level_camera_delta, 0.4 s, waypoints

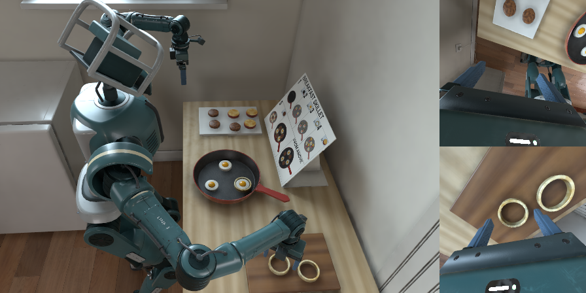R 225 1014 522, 1 100 1, 89 -1 -45, 86. L -131 786 1221, 0 100 0, 17 0 -99, 110. Base. Camera 1068, 2 70 71, 100 -3 0

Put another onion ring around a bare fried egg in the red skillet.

R500524500500500500488 L500500500 B500500500
